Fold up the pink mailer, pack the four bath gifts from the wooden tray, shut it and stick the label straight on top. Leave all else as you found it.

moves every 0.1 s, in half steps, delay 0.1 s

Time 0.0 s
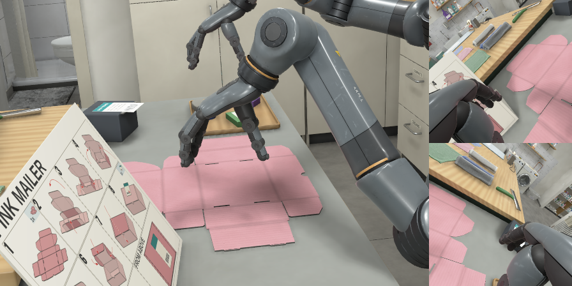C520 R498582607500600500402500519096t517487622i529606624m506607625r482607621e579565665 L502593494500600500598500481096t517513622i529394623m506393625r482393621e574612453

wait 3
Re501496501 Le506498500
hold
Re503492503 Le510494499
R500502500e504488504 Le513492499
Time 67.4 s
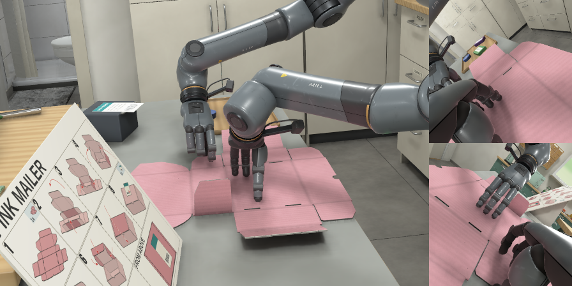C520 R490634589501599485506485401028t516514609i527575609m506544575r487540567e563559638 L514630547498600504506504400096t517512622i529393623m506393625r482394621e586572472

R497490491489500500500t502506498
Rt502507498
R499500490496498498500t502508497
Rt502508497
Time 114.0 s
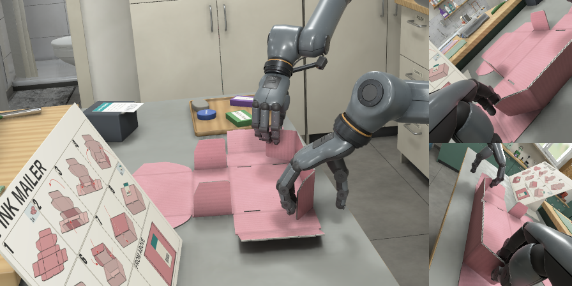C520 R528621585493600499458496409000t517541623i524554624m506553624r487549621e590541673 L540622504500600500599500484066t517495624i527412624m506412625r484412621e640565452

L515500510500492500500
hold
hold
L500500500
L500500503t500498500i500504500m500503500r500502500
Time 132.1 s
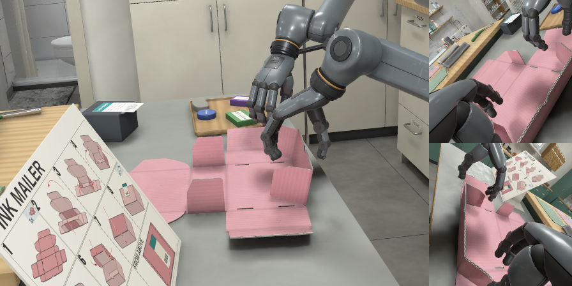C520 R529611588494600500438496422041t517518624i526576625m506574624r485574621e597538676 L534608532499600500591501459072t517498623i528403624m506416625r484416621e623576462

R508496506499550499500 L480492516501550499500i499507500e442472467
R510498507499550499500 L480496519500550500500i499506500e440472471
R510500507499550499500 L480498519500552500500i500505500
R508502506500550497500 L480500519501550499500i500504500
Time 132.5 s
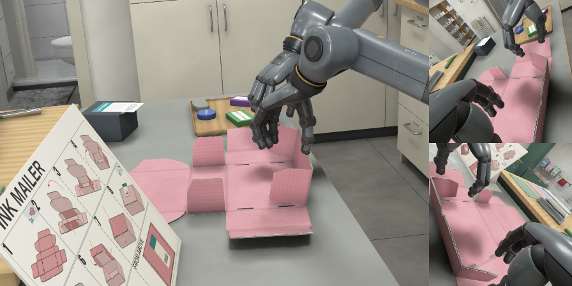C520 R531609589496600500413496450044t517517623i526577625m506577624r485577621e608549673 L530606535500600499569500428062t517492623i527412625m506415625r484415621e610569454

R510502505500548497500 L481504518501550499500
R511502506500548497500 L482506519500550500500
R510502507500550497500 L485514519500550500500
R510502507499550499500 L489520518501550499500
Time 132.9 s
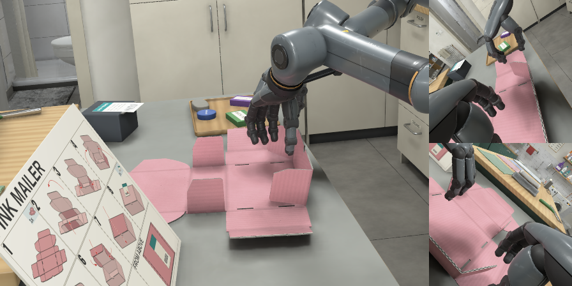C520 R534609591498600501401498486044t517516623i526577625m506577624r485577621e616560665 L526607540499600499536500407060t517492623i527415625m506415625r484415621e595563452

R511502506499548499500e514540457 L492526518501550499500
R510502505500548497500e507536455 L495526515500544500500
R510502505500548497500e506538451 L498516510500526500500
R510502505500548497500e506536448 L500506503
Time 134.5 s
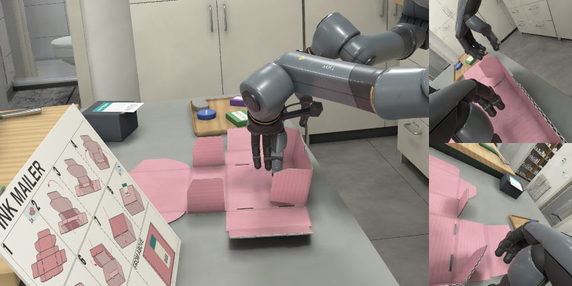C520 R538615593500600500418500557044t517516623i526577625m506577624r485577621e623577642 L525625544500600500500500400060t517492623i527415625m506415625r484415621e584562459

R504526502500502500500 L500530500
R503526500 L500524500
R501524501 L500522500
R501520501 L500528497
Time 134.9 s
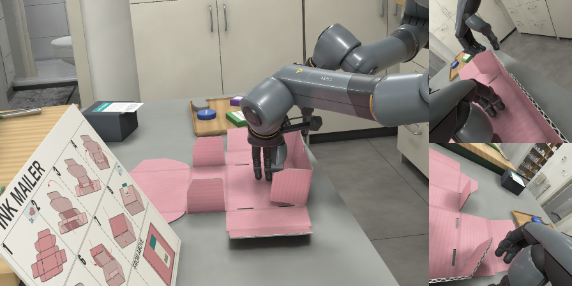C520 R539621594500600500418500558044t517516623i526577625m506577624r485577621e624577642 L525630545500600501499501400059t517492623i527416624m506417624r484415621e584564461

R499514501 L500530494m500497501
Re497500506 L500530494
Lt500498501i500498501m500496501
R494500500500502500500
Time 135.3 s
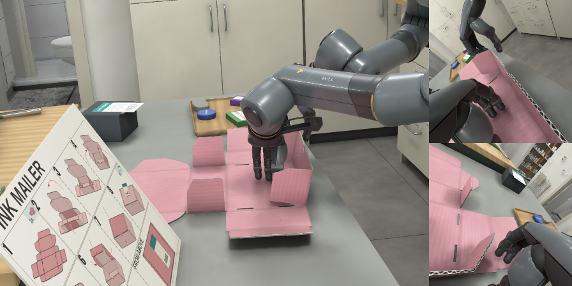C520 R540623594500600500418500558044t517516623i526577625m506577624r485577621e624577643 L525630545500600501499501400059t517493623i527416624m506417624r484415621e584564461

L500530494m500495501
Lt499498500m500495501
Lt499497500i500497500
Lm500495501
R493502501 L500530494497500500500
R489502500 Li500497500
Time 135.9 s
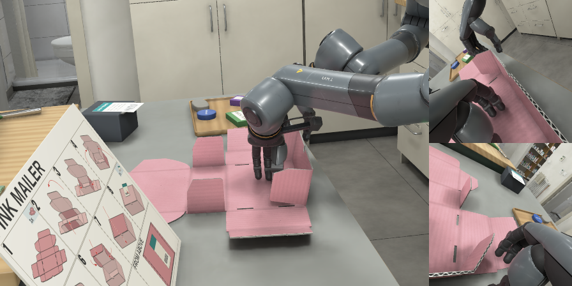C520 R540623594500600500419500559044t517516623i526577625m506577624r485577621e624577643 L525630545500600501499501400060t517492624i527416625m506416624r484415621e584564461

Lt499497500
Li500496500
Li500496501
Lm500495502
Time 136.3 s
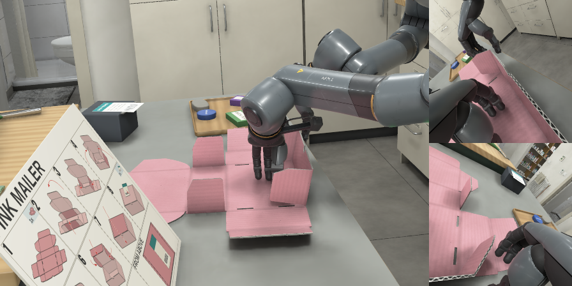C520 R539623594500600500419500559044t517516623i526577625m506577624r485577621e623577642 L525630545499600501499501400060t517492624i527416624m506415624r484415621e584564461

R496504498
R495504486
R492502474499498499500 Lt498497500
R490502469500496500500
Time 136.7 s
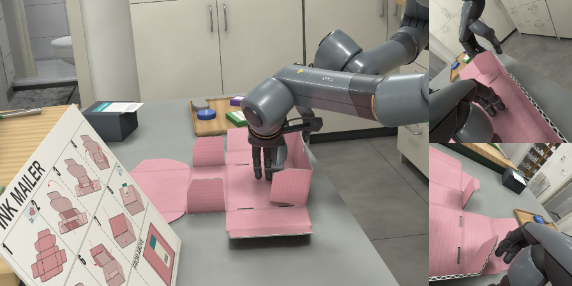C520 R539623591500600500419500558044t517516623i526577625m506577624r485577621e623578641 L525629545499600502499502400060t517492624i527416625m506415625r484415621e584564461

R487502466500496500500
R487504468499494499500
R487504471499492499500 Li500496500
R487502474500490500500i500499500
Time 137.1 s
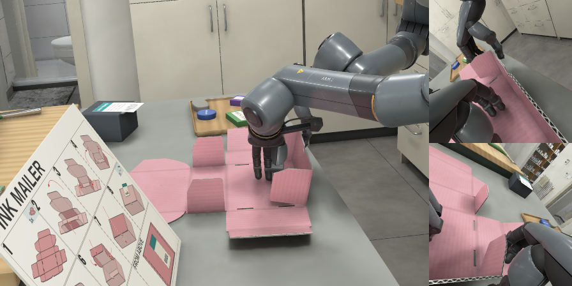C520 R537623584500600500417500555044t517516623i526577625m506577624r485577621e620580637 L525629545499600502499502400060t517492623i527416625m506415625r484415621e584564461

R488502481500492500500 Li500495499
R490502490
R493502496499498499500 Lm500496501
hold
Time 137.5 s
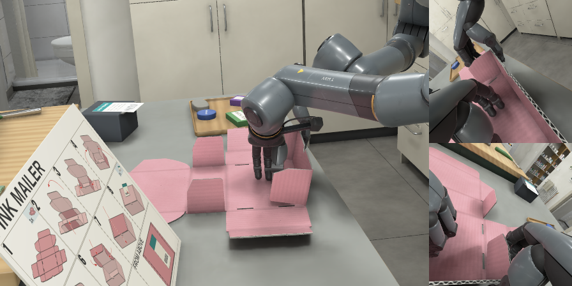C520 R536623581500600500414500551043t517516623i526576625m506577624r485577621e617581635 L525630545499600501499501400062t517492623i527412624m506415624r484415621e584564461

Li500501500
R494504500500498500500t500503500m500498500r500497500e493496507 Lt497495501m500495502
R489504497500488500500t500505500m500496500r500495500 Li500502501
R486502491500476500500m500496500 Lm500494502
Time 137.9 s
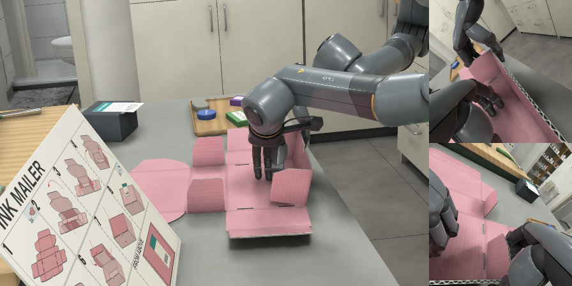C520 R536623580500600500413500549042t517517623i526576625m506576624r485575621e617581636 L525630545499600501499501400062t517492624i527412624m506416624r484415621e584564461

R491502487500470500500t500499500m500496500r500495500 Lt498497500m500497501
R493502484500470500500m500496500r500495500 Lt500493499i500505500m500501500
R496502484500472500500m500496500r500495500 Lt500485499i499509500m500503500
R499502484499472499500m500496500r500495500 Lt501476497i499514499m500506499
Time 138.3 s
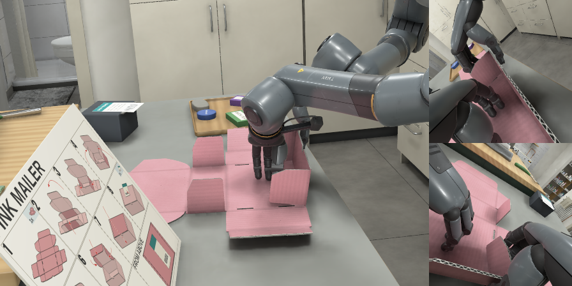C520 R535623578499600500404499529039t516518623i526576625m506570624r485569621e615579641 L525630545499600501499501400062t517493624i527412625m506416624r484415621e584564461

R501502483499474499500m500496500r500495500 Lt501478498i499513500m500505500
R502502485501476499500m500496500r500495500 Lt501483499i499511500m500503500
R502502485500478500500m500496500r500495500 Lt501492500i499508500m500498501
R500502486500478500500m500496500r500495500 Lt501499500i500505500m500497500
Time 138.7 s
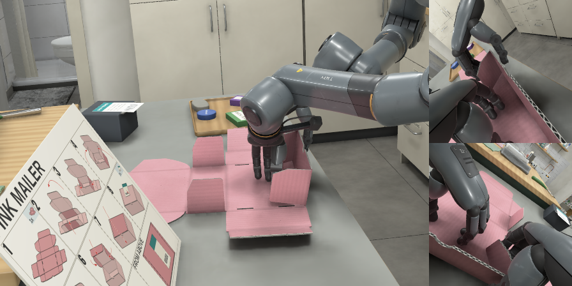C520 R536623574500600500401500510037t516517623i526576625m506566624r486563621e613577645 L524630545500600501499501400049t517483623i527415625m506421624r484415621e583564462

R502502487500478500500m500496500r500495500e487488521 Lt500502500i500504500m500497500
R503502489499478499500m500496500r500495500 Lt500503500i500503500m500496500
R503502492499478499500m500496500r500495500 Lt500504501
R502500493500482500500m500496500r500495500 Lt500504501i500502501
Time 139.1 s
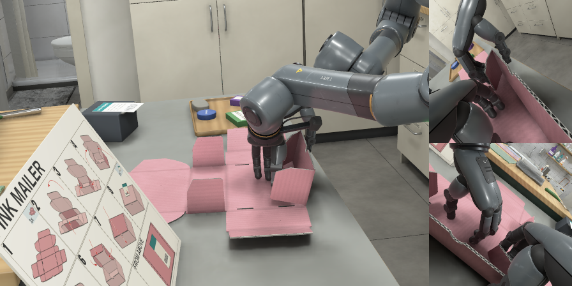C520 R537623572500600500400500494035t516517623i526576625m506561624r487557621e611574649 L524630546500600501498501400051t517484623i527415624m506418624r484415621e583564462

R502502493500486500500t501514498i499493499m500498499r499507500 Lt500505501i500501501
R500502494499490499500t502526494i499487497m500495497
R499502499499494499500t503534489i499482496m500493496 Lt500505500
R496502498t502518495i499490498m500494497 Lm500499501
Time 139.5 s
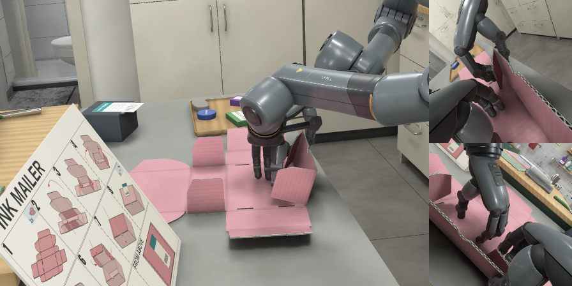C520 R538623571500600499401500484014t517532621i525568623m506558623r486562621e610572652 L524629546500600501498501400052t517484623i527416625m506416624r484415621e583564462

Rt501504500i500495500m500491498r500498500 Lt500506501
Rt501504500i500495500m500489497r500495500
Rt501509497i500493498m500489496 Li500499500m500499500
Rt502512496i500495498m500492496
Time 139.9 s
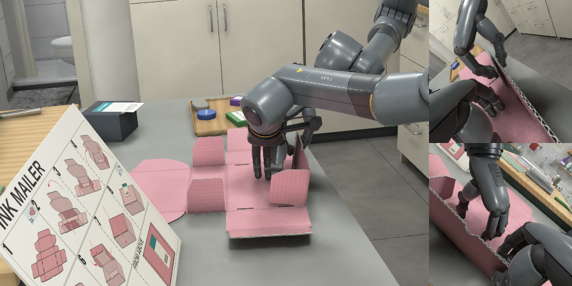C520 R538623571500600499401500483005t517536621i525561623m506554623r486560621e610572652 L524629546499600501498501400052t517485623i527416625m506416624r484415621e583564462

Rt502516495i500494498m500489496r500496500 Lt500506500
Rt502515495
R497504500501500499500t502517494i499493498m500488495r500497500
Rt502519492i499491497
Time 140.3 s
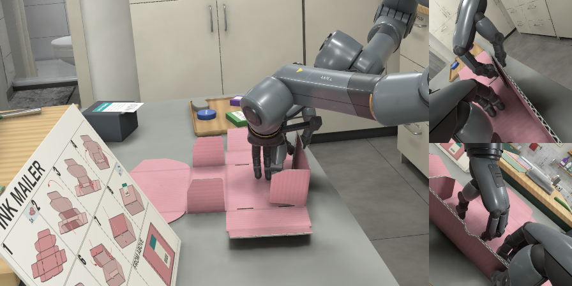C520 R538623571500600499401500483004t517536621i525560622m506554624r487556621e610572652 L524630546499600501498501400052t517485623i527416625m506416624r484415621e583564462

Rt503522491i499490497m500486493
hold
Rt503524490i499488496m500484492r500498500
Rt503525490i499487495r500497500
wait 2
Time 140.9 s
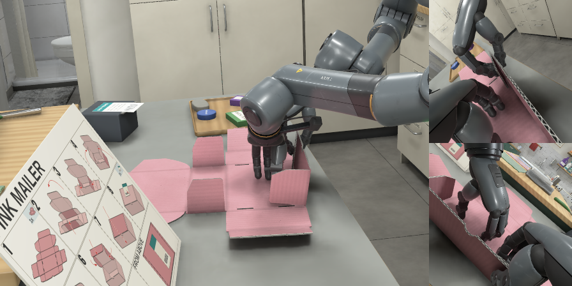C520 R538623571500600500401500483003t517536622i525559623m506553625r487553621e610572652 L524630546499600501498501400052t517485623i527416625m506416624r484415621e583564462

R496506498t502519493i499491497m500488495
R493506498t501507498i500497499m500496498
R490502501t500499500i500501500m500501500r500501500
R489498502t500499500i500501500m500502500r500502500
R486490502500496500500t500499500i500502500m500502500r500503500
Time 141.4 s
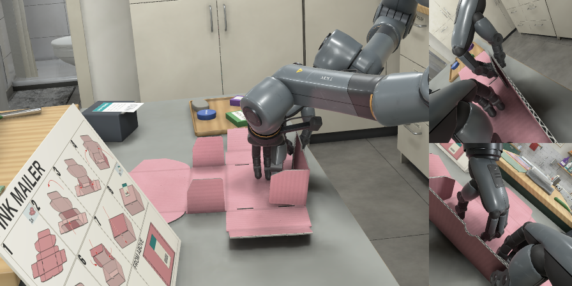C520 R538623571500600500401500483005t517535622i525560623m506554625r487552621e609572652 L524630546499600501498501400052t517485623i527416625m506416624r484415621e583564462

R486480502500494500500t500498500i500502500m500502500r500504500
R486472505500492500500t500495499i501506500m500507499r499508500
R484468507500490500500t500488500i501515501m500517500r499513500
R484458509500480500500t499487500i502518501m500515500r498517500
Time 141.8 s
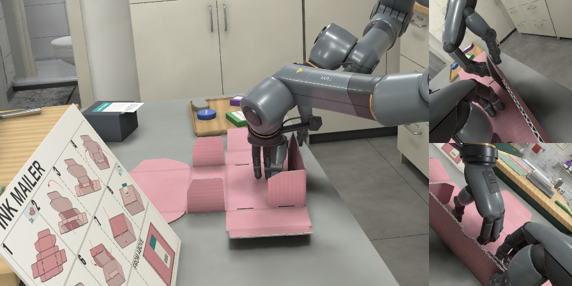C520 R536619572500600500402500479014t517530623i525564623m506557625r487557621e607571654 L524630546499600501498501400052t517485623i527416624m506416624r484415621e583564462

R481452512501470499500t499488500i502517500m500511500
R468462516501460499500t500494500i500504500e454446548
R453476517499452499500t500501501i500496501r500502500
R443488515499450499500t500504501i499492501
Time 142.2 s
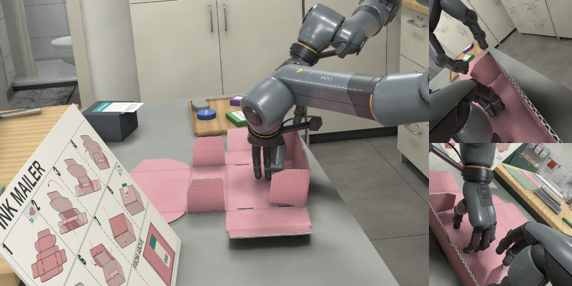C520 R532609575500600500409500459044t517516623i527582624m506572625r485573621e601562662 L524630546499600501498501400052t517485623i527416624m506416624r484415621e583564462

R440492515500452500500i499493500
R440496515500452500500
R439496513500450500500
R437498512500452503500
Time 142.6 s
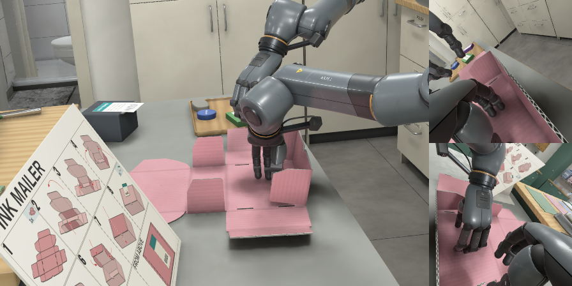C520 R520607578500600501431500428036t517520624i526574625m506573625r485574621e588549668 L524630546499600501498501400052t517485623i527416624m506416624r484415621e583564462

R434502512501452504500
R436506508503452509500
R438508503502454511500
R438512501504456516500
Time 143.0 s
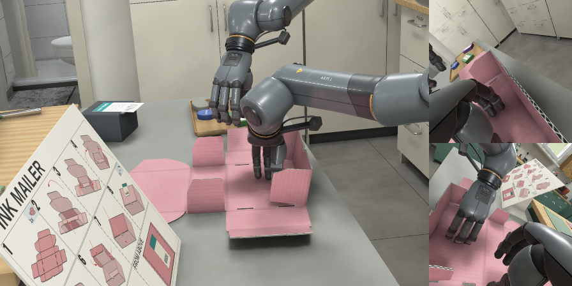C520 R507606581496600501462500407036t517520624i526573624m506573625r485574621e574539667 L524630546500600501498501400052t517485623i527416624m506416624r484415621e583564462

R441514498504456519500
R446514498504460519500
R455514498502468514500
R472508499503482509500
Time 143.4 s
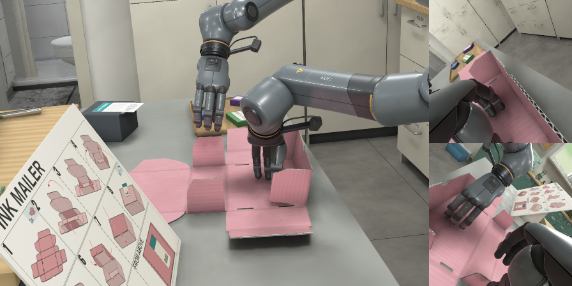C520 R494609581483599500494499400036t517520624i526573624m506573625r485574621e566539660 L524630546500600501498501400052t517485623i527416624m506416624r484415621e583564462

R489504500
hold
hold
hold
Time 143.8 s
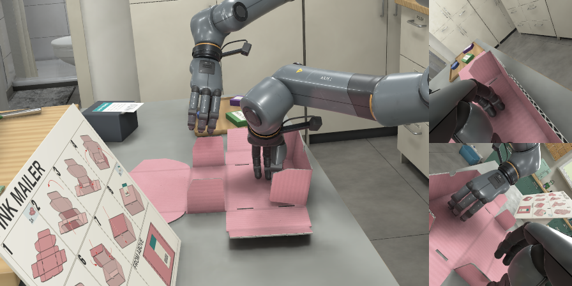C520 R491609581479598500503500400036t517520624i526573624m506573625r485574621e564540658 L524630546499600501498501400052t517485623i527416624m506416624r484415621e583564462

hold
hold
R497504500
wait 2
R496504498
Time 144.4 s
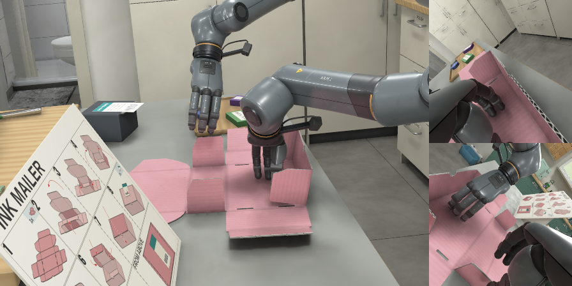C520 R491609581479598500502500400036t517520624i526573624m506573625r485574621e564540658 L524630546500600501498501400052t517485623i527416624m506416624r484415621e583564462

hold
R494510500t500505500i500496500m500495500r500495500
R492520500
R490528501t500505500i500496500m500495500r500495500
R490530501t500505500i500496500m500495500r500495500
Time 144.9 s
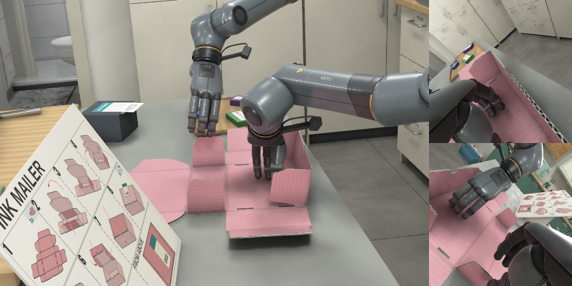C520 R491612581479598500502500400028t517524624i526570624m506569625r485569621e564540657 L524630546499600501498501400052t517485623i527416624m506416624r484415621e583564462

R490530501t500505500i500496500r500496500
R489528500i500496500r500497500
R489528500t501507498i500497499m500498499
R490530501t500501500i500499500m500499500
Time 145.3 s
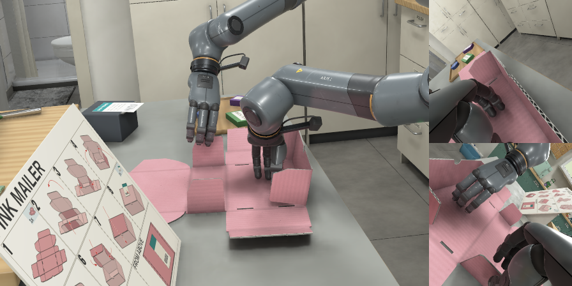C520 R489618581479598500502501400019t517529624i525565624m506565625r486565621e563543655 L524630546500600501498501400052t517485623i527416624m506416624r484415621e583564462

R492524500i500499500
hold
hold
hold
hold
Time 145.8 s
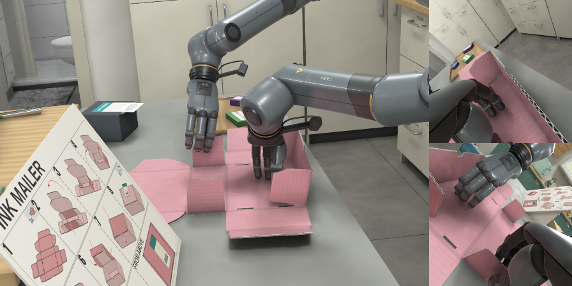C520 R488621581479598500503501400017t517530624i525564624m506564625r486565621e563545653 L524630546499600501498501400052t517485623i527416624m506416624r484415621e583564462

Rt500504500i500498501m500497500r500497500
Rt500506500i500496501m500495500r500495500
Ri500495500m500495500r500495500
Rt500506500i499493500m500494500r500495500
Rt500505500i499493500m500495500r500495500
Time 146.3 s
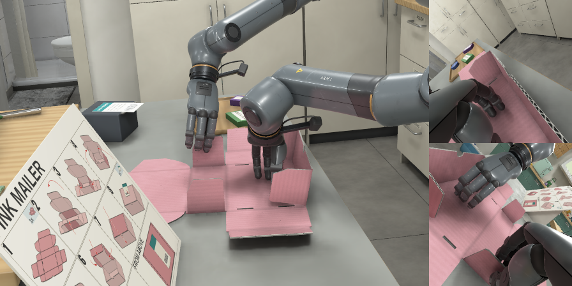C520 R488621581479598500502501400008t517535624i525560625m506559625r486560621e563545653 L524630546500600501498501400052t517485623i527416624m506416624r484415621e583564462

Rt500505500i499494500m500494500r500494500
Rt500503499i500497499m500499499r501494500
Rt501508497i500495498m500498499r501493500
Rt502515494i499492496m500497498
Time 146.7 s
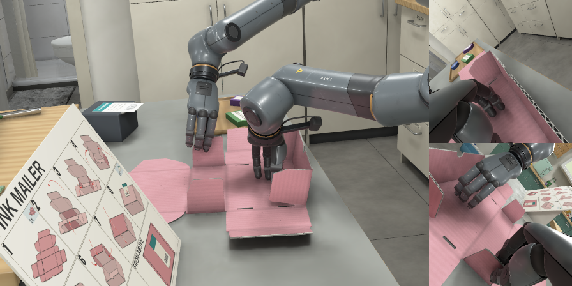C520 R488621581479598500502501400001t517538624i524555625m506555625r487553621e563545653 L524630546499600501498501400052t517485623i527416624m506416624r484415621e583564462

Rt502519492i499489495m500495497
Rt502517493
Ri499488496
Rm500494498
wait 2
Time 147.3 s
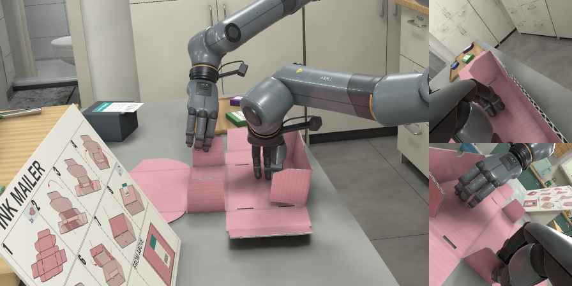C520 R488621581479598500502500400000t517540623i524555625m506555624r487549621e563545653 L524630546500600501498501400052t517485623i527416624m506416624r484415621e583564462

hold
R507496499500500508500
R520490501499500517500
R527488500499500520500
R528490498499500520500
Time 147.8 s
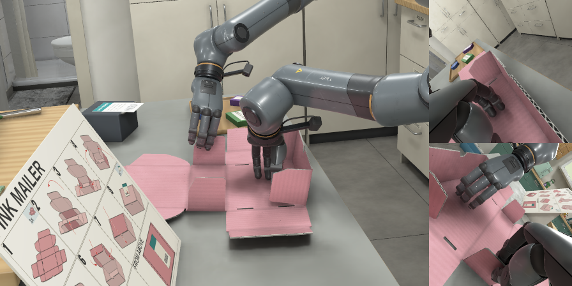C520 R490620581473596500502500400000t517540623i524554625m506554625r487549621e566545657 L524630546500600501498501400052t517485623i527416624m506416624r484415621e583564462

R531494498499500517500
R533496497499500517500
R534498498500498514500
R534502498500498511500
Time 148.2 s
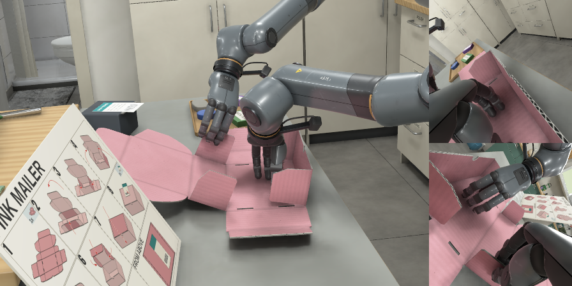C520 R496618581458591499502500400000t516540623i524554625m506554624r487549621e574545663 L524630546500600501498501400052t517485623i527416624m506416624r484415621e583564462

R535506497500500508500
R537510498501500507500
R538516500500500506500
R538522500499502501500
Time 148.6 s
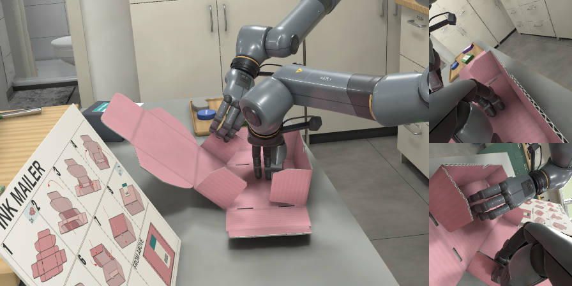C520 R502616581448586499503500400000t517539623i524554625m506554624r487548620e582547666 L525630546500600501498501400052t517485623i527416624m506416624r484415621e583564462

R535528500
R534532501502504493500
R531538498502510487500
R526542492502520485500
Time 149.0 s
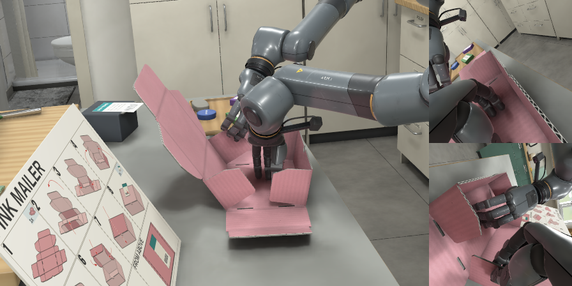C520 R508616580443582498503499400000t517538624i524553625m506553624r487547619e589550667 L525630546499600501498501400052t517485623i527416624m506416624r484415621e583564462

R516546488501534483500
R509546486501544483500
R502548487500548486500
R498548489500550486500t502521492m500498498
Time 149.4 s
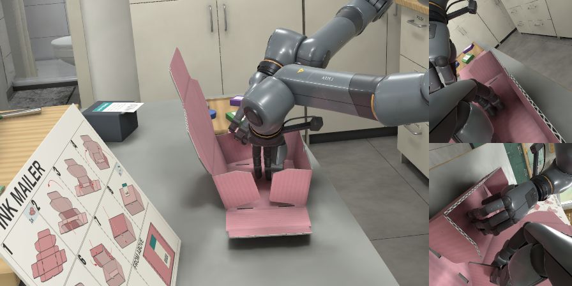C520 R511617576446584509482499402000t517537624i524551624m506552624r487546617e598564660 L525630546499600501498501400052t516484623i527415625m506415624r484415621e583564462

R495550491500550486500
R493550496499544487500
R493550504499528487500
R495546513499514487500m500498499
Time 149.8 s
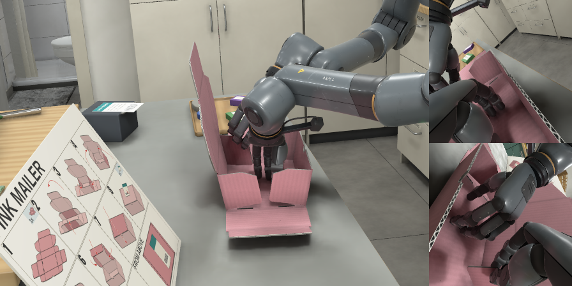C520 R511618571452584525451498413000t517536624i524551624m506552623r487545616e607577643 L525630546499600501499501400052t516484623i527415625m506415624r484415621e583564462

R495544518 L499530493
hold
Rt501519493
hold
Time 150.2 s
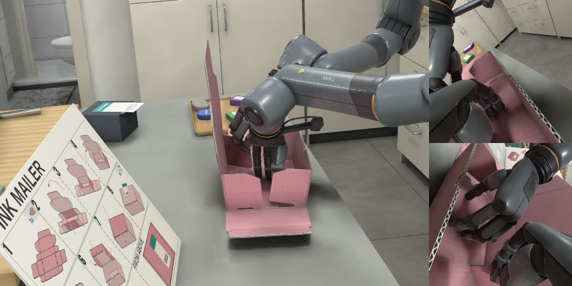C520 R512619571454585527447499415000t518539623i524553625m506553623r488540615e608579640 L525630546499600501499501400052t516484623i527415625m506415624r484415621e583564462

Rt502522491i499488494m500496498
R491532514t503531485i499483491m500493497
R494528514t504532484i499482491
R495524513
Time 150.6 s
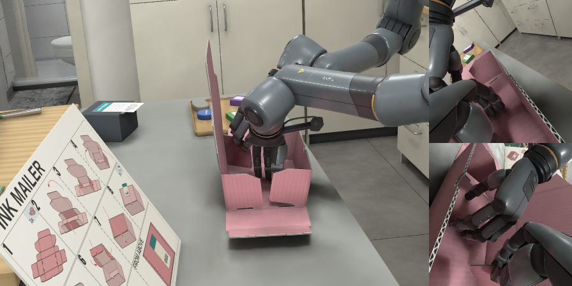C520 R512619571455585527447499415000t518540623i524553624m506553623r488540616e608579640 L525630546499600501499501400052t516484623i527415625m506415624r484415621e583564462

R497522511m500492496 L499530490
R501522510499500493500
R503524509
hold
